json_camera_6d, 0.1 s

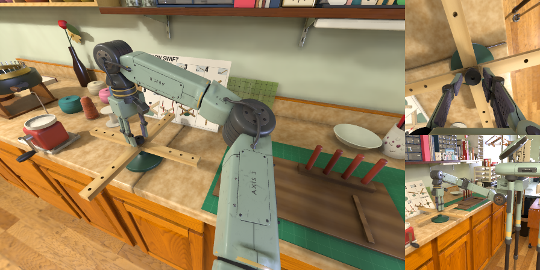R -216 3 566, 0 80 61, -61 48 -63, 42. Base. Camera 446, 0 -80 -61
{"arm": {"position": [-0.216, 0.003, 0.566], "rotation": [0.796, 0.369, -0.480, -0.605, 0.481, -0.634], "gripper": 0.042}, "base": [0.000, 0.000, 0.000]}

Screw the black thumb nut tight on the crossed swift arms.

{"arm": {"position": [-0.217, 0.003, 0.566], "rotation": [0.795, 0.370, -0.481, -0.606, 0.481, -0.633], "gripper": 0.031}, "base": [0.000, 0.000, 0.000]}
